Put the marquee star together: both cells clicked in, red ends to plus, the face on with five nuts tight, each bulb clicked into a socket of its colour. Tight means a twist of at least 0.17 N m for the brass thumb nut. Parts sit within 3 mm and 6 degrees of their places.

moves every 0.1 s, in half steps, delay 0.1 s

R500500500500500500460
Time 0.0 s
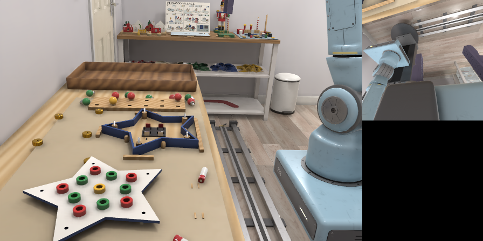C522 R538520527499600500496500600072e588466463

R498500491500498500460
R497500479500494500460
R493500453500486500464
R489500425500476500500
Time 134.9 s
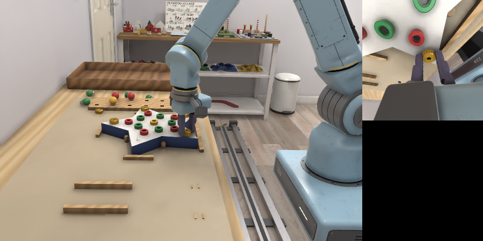C522 R503592450499600499585501553024e551477431

R500500510500608498500
R502500511500608498500
R502500509500608500500
R504500507500608500500
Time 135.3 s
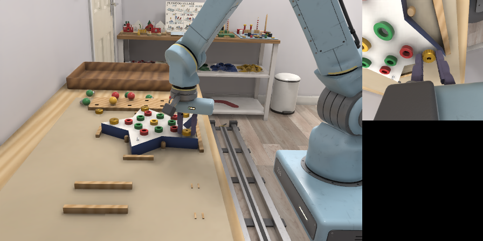C522 R503592453499600500596501473024e549480423

R506500508500610500500
R507500506500608500500
R509500504500608500500
R510500502500608500500
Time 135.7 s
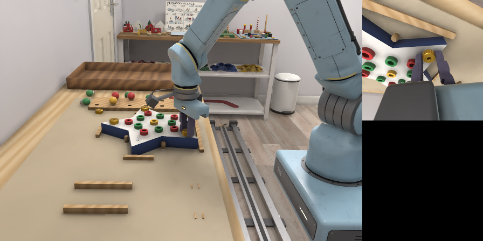C522 R504592455499600500547500411024e547484413

R510500500500606500500
R509500498500608500500
R509500496500608500500
R508500494500608500500
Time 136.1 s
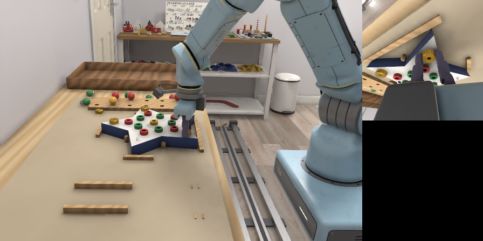C522 R507592455499600500467500405024e544491402

R506500493500606500500
R504500493500590500500
R503500495500568500500e486550455
R501500496500540500500
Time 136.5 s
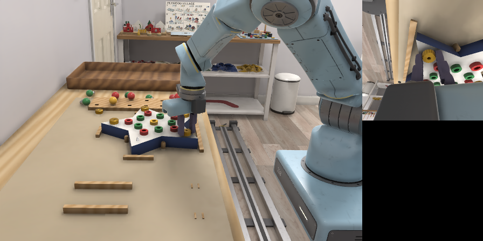C522 R508592453500600499411499454024e541501390

hold
hold
R500500500500500500510e495508495
R500500502500494500507e494516490
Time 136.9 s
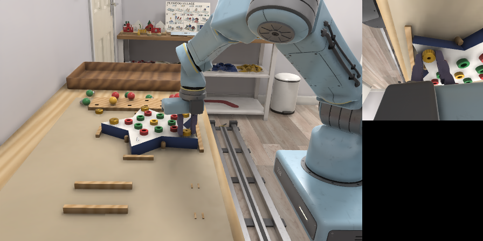C522 R508592453500600500404499471024e540506386

R501500506500468500500e496504501
R502500511500440500500e506468528
R497502512500412500500e512442552
R493500511500394500500e516438561
